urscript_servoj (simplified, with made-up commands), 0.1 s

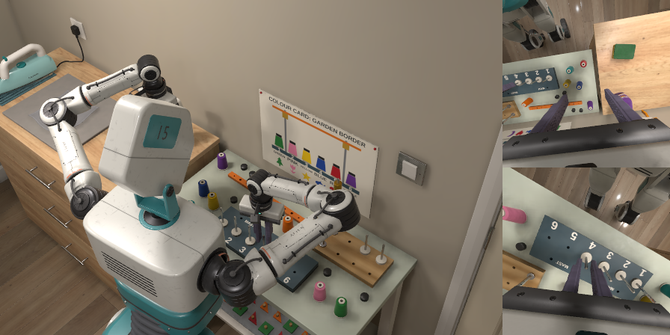R joints 103 26 -112 112 95 -71 71, 384 -83 89, 0 0 -100, -21 98 0, 22. L joints 125 58 -100 100 109 -103 34, 442 310 325, 8 -1 -100, 14 99 0, 90. Torso joints 365. Base. Camera -547 -761 1554, 57 43 -70, 56 -83 -6
right: servoj([1.7980, 0.4571, -1.9594, 1.9622, 1.6583, -1.2323, 1.2345])
right: rq_move(212)
left: servoj([2.1867, 1.0151, -1.7448, 1.7393, 1.9028, -1.7903, 0.6004])
left: rq_move(76)
set_torso([0.365])
set_base([0.000, 0.000, 0.0000])

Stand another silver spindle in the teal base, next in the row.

right: servoj([1.8065, 0.4600, -1.9519, 1.9648, 1.6684, -1.2404, 1.2323])
